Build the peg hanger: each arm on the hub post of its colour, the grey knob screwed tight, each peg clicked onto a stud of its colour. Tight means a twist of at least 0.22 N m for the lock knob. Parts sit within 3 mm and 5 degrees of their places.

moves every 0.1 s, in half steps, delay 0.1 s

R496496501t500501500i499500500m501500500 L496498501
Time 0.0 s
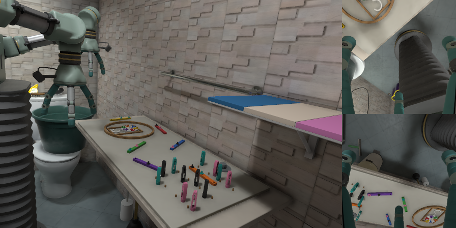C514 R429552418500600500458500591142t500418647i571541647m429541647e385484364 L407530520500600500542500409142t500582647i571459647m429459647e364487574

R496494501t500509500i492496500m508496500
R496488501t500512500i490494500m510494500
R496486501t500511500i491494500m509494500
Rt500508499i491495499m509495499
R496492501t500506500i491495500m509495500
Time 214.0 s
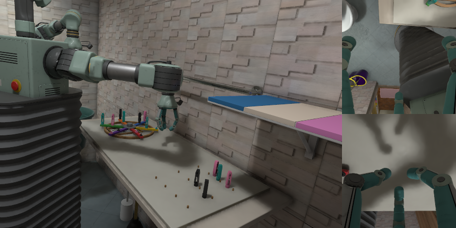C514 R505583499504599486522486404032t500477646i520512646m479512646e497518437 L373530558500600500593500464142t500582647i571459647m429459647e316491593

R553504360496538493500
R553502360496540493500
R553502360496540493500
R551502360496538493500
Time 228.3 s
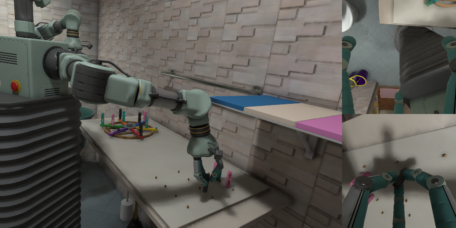C514 R538590411528596502405527515014t500489647i515509647m486508647e456521388 L373530558500600500593500464142t500582647i571459647m429459647e316491593

R473476541503500497500t500514491i475485484m524486485e488496495
R460480567502500501500t500516490i475487483m524488484e495496497
R446480595499498506500i476489485m524490485
R438480611500498510500t500515491
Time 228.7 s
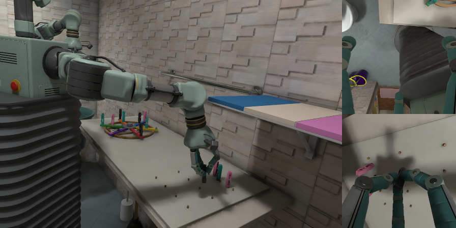C514 R534585418529595503405529515007t500491645i512505646m488505646e454519387 L373530558500600500593500464142t500582647i571459647m429459647e316491593

R432480621498498511500
R428480622499500513500t500514492i476489484e536482520
R428480622499498513500e543486527
R428478622499498513500e553492535
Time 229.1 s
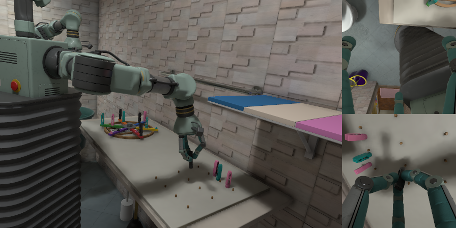C514 R524583437524597503404523514007t500491645i512506646m488505646e458516389 L373530559500600500593500464142t500582647i571459647m429459647e316491593

R429480624499498513500
R429478626499498513500
R429480624499500513500i475489484m524491485
R430480619499500513500
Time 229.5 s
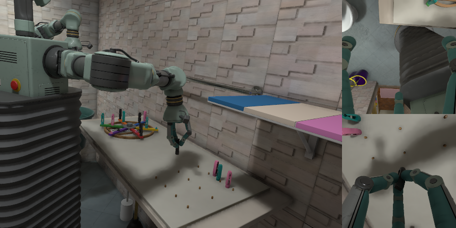C514 R514580455518598502403518513007t500491645i512506646m488505646e465515394 L373530558500600500593500464142t500582647i571459647m429459647e316491593

R437484605499500513500
R447490589500498510500
R463504562
R476516537i475490483m525491484e528518532
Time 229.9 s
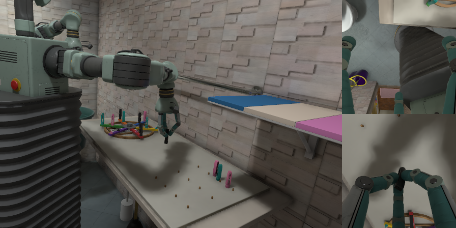C514 R504578472512599501402511513007t500491645i512506646m488505646e477514404 L373530559500600500593500464142t500582647i571459647m429459647e316491594

R487518515500500502500e514512515
Re509512510
hold
hold
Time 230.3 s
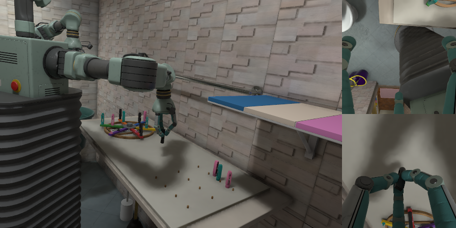C514 R501581477510599501401510513007t500491645i512506646m489505646e480516408 L373530558500600500593500464142t500582647i571459647m429459647e316491593

hold
Rt500513492i474490483m525492484
R492496508
R479496525500504500500
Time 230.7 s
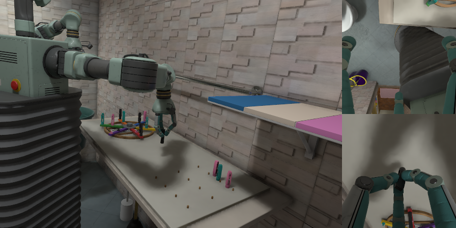C514 R501581477510600501401510513007t500492644i512506646m489506646e480516408 L373530559500600500593500464142t500582647i571459647m429459647e316491593

R461498552500508498500
R441500582500512498500
R425500602500514498500
R414500615500516498500
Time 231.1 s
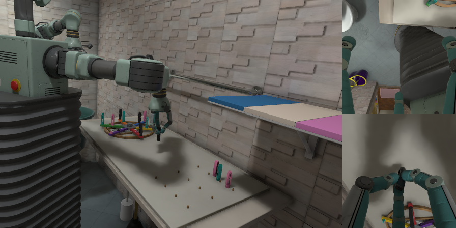C514 R494581488511599501402510518007t500492644i512506646m489506646e487517418 L373530558500600500593500464142t500582647i571459647m429459647e316491593

R406500617498516499500t500512493m526492484
R400500616498518500500
R395500613500518500500
R390500610500518500500
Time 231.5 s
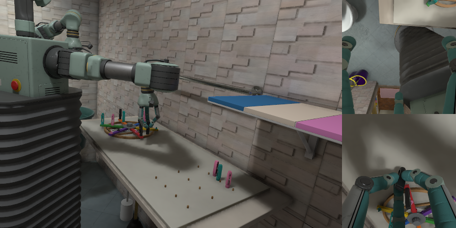C514 R479582507511599498404511527007t500492644i512506646m489506646e499520443 L373530559500600500593500464142t500582647i571459647m429459647e316491593

R385500603500518498500
R379502598500518498500e511514703
R377502589500518498500e494514699
R377500580500516498500e476518693
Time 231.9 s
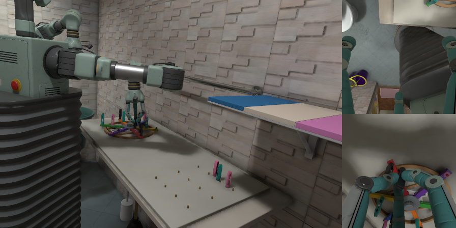C514 R463582521512599497407512535007t500492644i512506646m489506646e502522466 L373530559500600500593500464142t500582647i571459647m429459647e316491593

R386500564500514498500e469524666
R404500547500512500500t500511494i474491483m526493484e465520632
R431508529
R460520514
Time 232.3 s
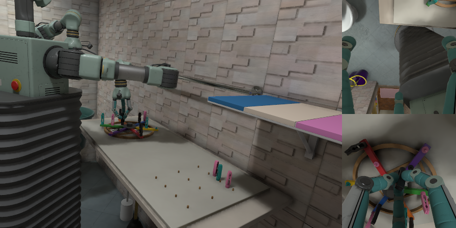C514 R445583532512599495410513542007t500491645i512506646m489506646e497525498 L373530559500600500593500464142t500582647i571459647m429459647e316491593

R481524505500502500500
R492518500
hold
hold
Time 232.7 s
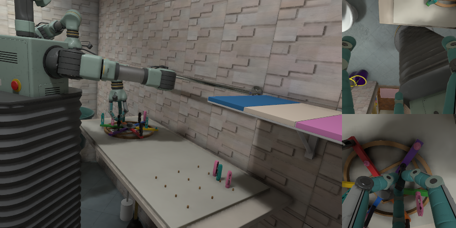C514 R443586533512599495411513543007t500491645i512506646m489506646e496528500 L373530558500600500593500464142t500582647i571459647m429459647e316491593

hold
hold
R498500499502506500500
R497504497502510500500
R497506497t500510495i473492483
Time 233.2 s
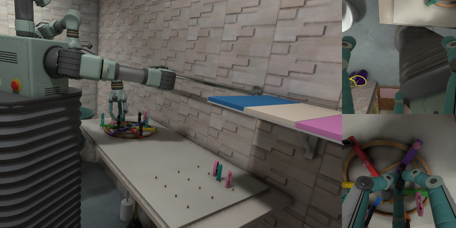C514 R443586533512599495411513544007t500491645i512506646m489506646e495528501 L373530559500600500593500464142t500582647i571459647m429459647e316491593

R497508497500506500500
R498510499
R498512499
R500514498
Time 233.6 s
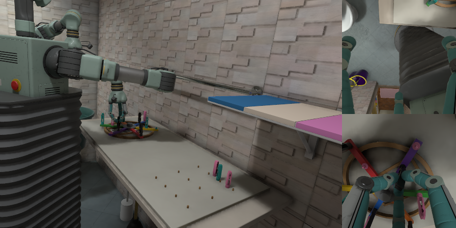C514 R443588533512599495413513548007t500491645i512507646m489506646e495529500 L373530559500600500593500464142t500582647i571459647m429459647e316491593

R500518498
R500528498
R500538498
R501538496t500514491i477487485m523488485
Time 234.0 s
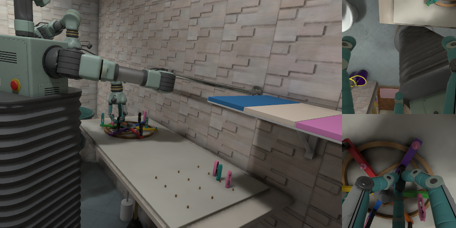C514 R442589533512599496413513548007t500492644i512506645m489506645e495530500 L373530558500600500593500464142t500582647i571459647m429459647e316491593

hold
hold
hold
hold
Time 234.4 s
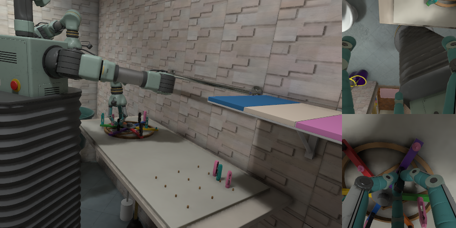C514 R442592533512599496413513548007t500490645i512504644m489502644e495532500 L373530558500600500593500464142t500582647i571459647m429459647e316491593

hold
Rt500508496i488495494m512495494
R501512498t500501500i499500500m501500500
R501510498t500499500i501501500m499501500
R500504498t500497500i502502500m498502500
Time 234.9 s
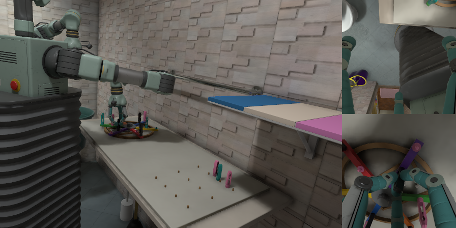C514 R443593533512599495413513548009t500489645i514503644m487502644e495533499 L373530559500600500593500464142t500582647i571459647m429459647e316491593

R498484499t500496500i502503500m497503500
R497462497t500490501i506506501m493506501
R497434497t500490501i508508502m493507502
R501416496500498498500t500492501i505506502m495506502
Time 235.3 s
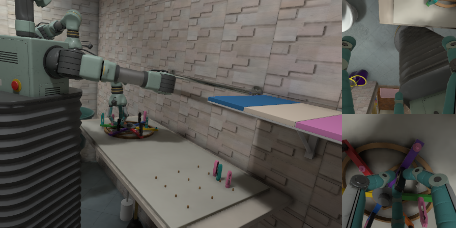C514 R443589533512599495413513548024t500481646i519509645m482507645e496530500 L373530559500600500593500464142t500582647i571459647m429459647e316491593

R511424493498492499500i501503501m498504501
R522446487496484501500
R543472475494470501500t500499500i499500500m499502500
R565490460492456502500
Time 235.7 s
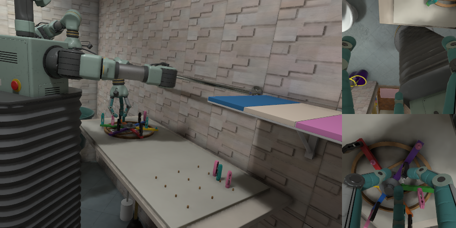C514 R446580531512599495410513541031t500477646i521512646m480511646e497523497 L373530559500600500593500464142t500582647i571459647m429459647e316491593

R589500442490438502500
R604504428489426505500
R612504418487418505500
R616504415487416505500
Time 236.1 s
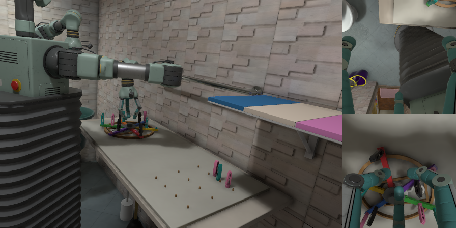C514 R462580521512599494401513505032t500476646i520512646m479512646e502520474 L373530558500600500593500464142t500582647i571459647m429459647e316491593

R615506413487414505500
R615506411487414505500
R612506410487412505500
R612506408487412505500
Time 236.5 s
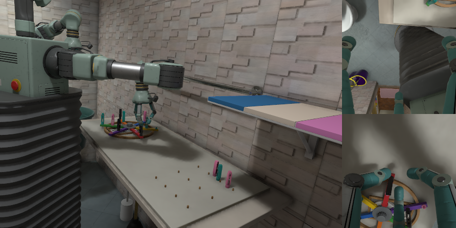C514 R478581510512599493407509465032t500476646i520512646m479512646e501519454 L373530558500600500593500464142t500582647i571459647m429459647e316491593

R612506408487412505500
R614504407485414506500e457508395
R614504407485414506500e460506409
R612504408485412506500e463502420
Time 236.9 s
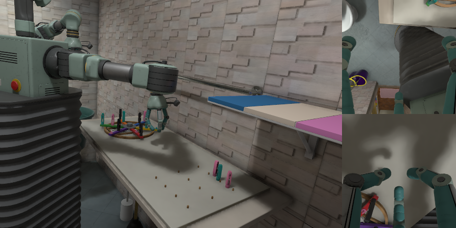C514 R499583493512599491437501422032t500476646i520512646m479512646e493520428 L373530558500600500593500464142t500582647i571459647m429459647e316491593

R610506408485412508500e465496432
R609506406487412507500e471492445
R611504406485414508500e471490457
R611504406487414507500
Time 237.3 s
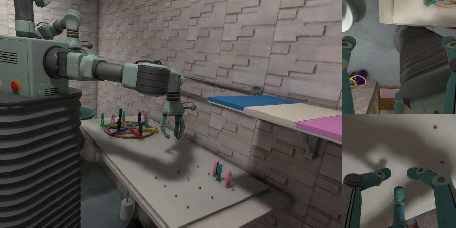C514 R514584481512599490474493404032t500476646i520512646m479512646e489520420 L373530558500600500593500464142t500582647i571459647m429459647e316491593

R611504406485412508500
R611506406486412510500
R611504406486412510500
R609504406486414510500e504488507
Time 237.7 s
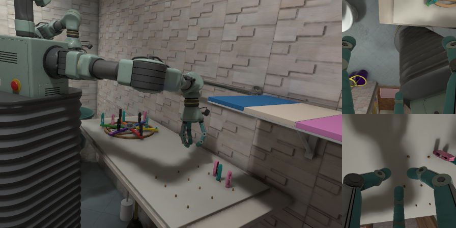C514 R535586464512599488527485405032t500476646i520512646m479512646e486516415 L373530558500600500593500464142t500582647i571459647m429459647e316491593

R601502413487420507500e507496511
R589504424489430507500
R565508444491448504500
R540512462495464503500
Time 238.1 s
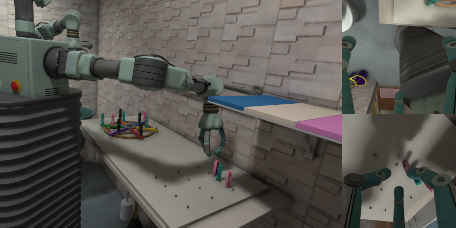C514 R549586452513598487559482422032t500476646i520512646m479512646e486516416 L373530558500600500593500464142t500582647i571459647m429459647e316491593

R520510479
hold
hold
hold
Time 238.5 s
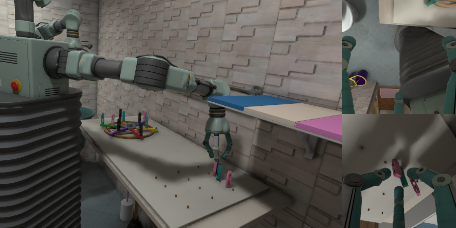C514 R553588449513598487568481430032t500476646i520512646m479512646e488516418 L373530559500600500593500464142t500582647i571459647m429459647e316491593

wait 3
R496496501
hold
R496496501
hold
hold
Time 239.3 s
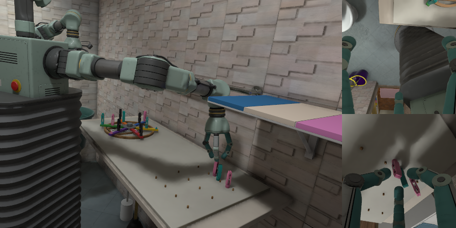C514 R553588449513598487568481429032t500476646i520512646m479512646e488516418 L373530559500600500593500464142t500582647i571459647m429459647e316491593

R496514499
R495530497
R495542495
R497540497
R497528497
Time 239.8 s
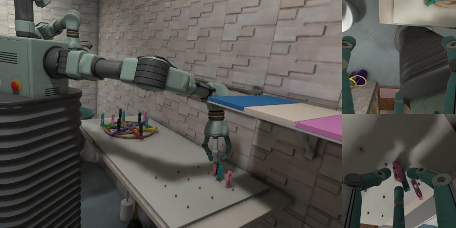C514 R553593449513598487568481429032t500476646i520512646m479512646e488517419 L373530559500600500593500464142t500582647i571459647m429459647e316491593

hold
hold
R496498499
hold
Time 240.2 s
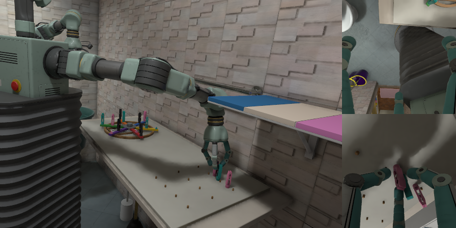C514 R553596448513598487568481429032t500476646i520512646m479512646e488517419 L373530558500600500593500464142t500582647i571459647m429459647e316491593

hold
R498498499t500505500i496498500m504498500
R498500499
Ri496498500
Rt500505500i496498500m504498500
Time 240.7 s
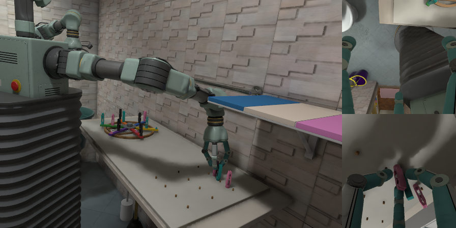C514 R553597448513598487568481429024t500481646i517510646m482510646e488517419 L373530559500600500593500464142t500582647i571459647m429459647e316491593

Ri496498500m504498500
R498492500t500505500i496497500
R498474499t500505500i496497500m504498500
R496452501t500505500i496497500m504498500
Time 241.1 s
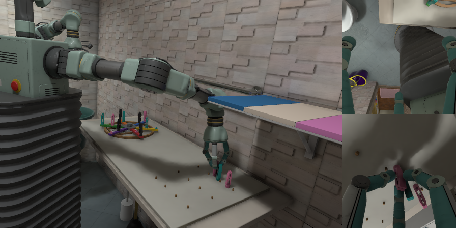C514 R553596448513598487568481429016t500486646i514508647m485509646e488517419 L373530559500600500593500464142t500582647i571459647m429459647e316491593

R492428502500498500500t500505500i500501500m499500500e493492489
R482414512500494500500t500501500i498500499m501499499
R461424534500484502500t500506496i489494494m511494494
R436442558499472504500t500512492i480488488m520489488
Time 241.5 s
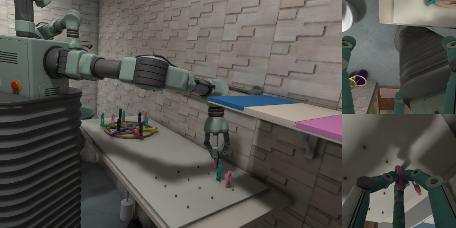C514 R552586450513598487570481431013t500489647i513508647m485508647e487516417 L373530558500600500593500464142t500582647i571459647m429459647e316491593

R412462580499462506500t500518489i475486483m525486483
R399474594499454506500t500517490m524487484e497494497
R391480602501452506500t500516491i477488484e503498505
R387484605501450506500m524488484e510502514
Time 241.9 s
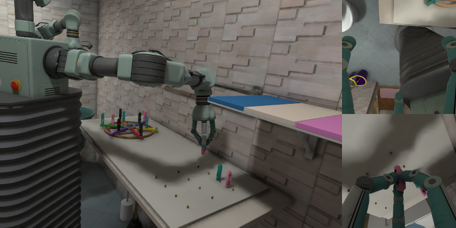C514 R539580462513599489583483446008t500491645i511505646m487506646e485513415 L373530559500600500593500464142t500582647i571459647m429459647e316491593

R387484605501450506500e516504523
R387484603501450506500m524489485e522508534
R387484603501450506500
R387484605501450506500
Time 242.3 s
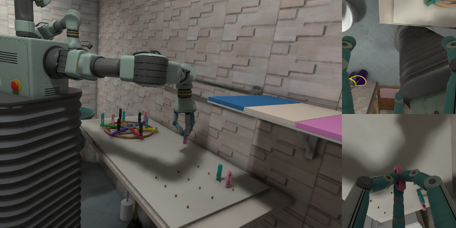C514 R521578479513599493595486471008t500491645i511505646m487507646e487513417 L373530559500600500593500464142t500582647i571459647m429459647e316491593

R387484605503450503500
R387484605503450503500
R387484603503450503500
R387484603501450504500
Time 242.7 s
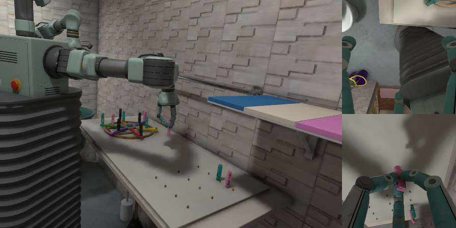C514 R504576496512599498599488498008t500491645i511505646m487507646e492515426 L373530559500600500593500464142t500582647i571459647m429459647e316491593

R387484605500450502500
R387484605502450501500
R387484605502450501500t500515491i476489484
R389486602502452501500
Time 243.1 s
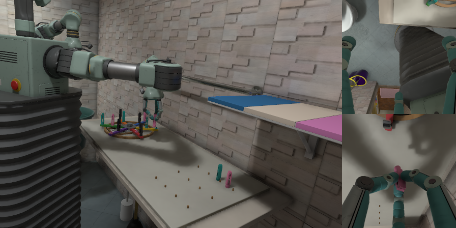C514 R484574515511599502595489529008t500491645i511505646m487507646e500520448 L373530559500600500593500464142t500582647i571459647m429459647e316491593

R394492599502454500500
R402504589502458500500
R424534569502466500500m525489484
R447562545502478500500
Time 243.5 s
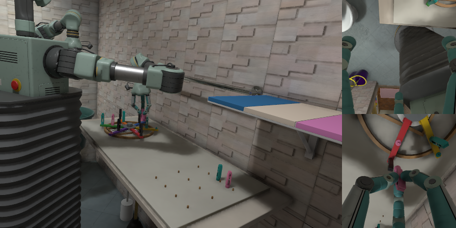C514 R470574529510599505587489548008t500491645i511505646m487507646e502523466 L373530559500600500593500464142t500582647i571459647m429459647e316491593

R473574523502488500500
R485568508
R494544499
hold
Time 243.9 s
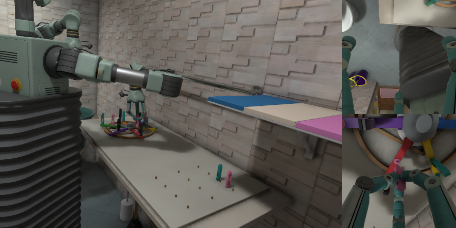C514 R465585533510599506583488555008t500491645i511505646m487507646e501529474 L373530558500600500593500464142t500582647i571459647m429459647e316491593

hold
hold
hold
hold
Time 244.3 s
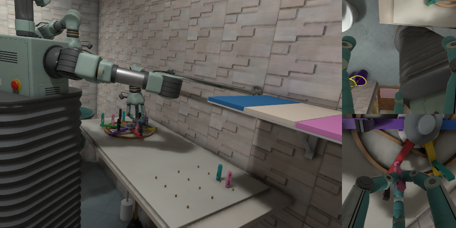C514 R465587534510599506583488555008t500491645i511505646m487507646e501531474 L373530559500600500593500464142t500582647i571459647m429459647e316491593

hold
hold
R500496498i475490484m525490484
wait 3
R496500499502508500500
R494502501504516499500
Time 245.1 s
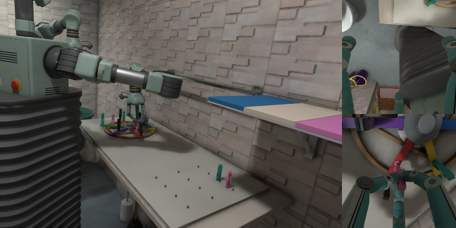C514 R465587533510599507583488554008t500492645i511506646m487507646e501530474 L373530559500600500593500464142t500582647i571459647m429459647e316491593

R494506501
R496506501
R496508499502504500500t500514492i475490483m526490484
R498510499
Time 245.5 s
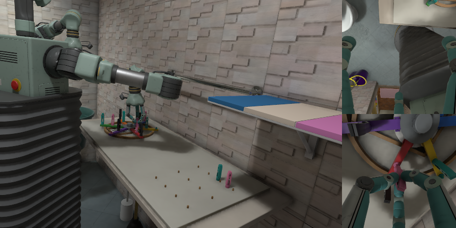C514 R465588534511599507587487548008t500492645i511506646m487507646e501532474 L373530559500600500593500464142t500582647i571459647m429459647e316491593

R496514499
R498518499
R495524497
R495532497
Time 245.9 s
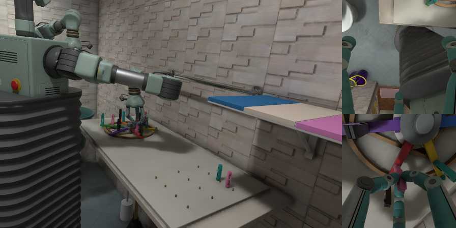C514 R465590534511599508587486548007t500492645i511506646m488508646e501533474 L373530558500600500593500464142t500582647i571459647m429459647e316491593

R497532497
Rt500514492i477487484m522486485
hold
hold
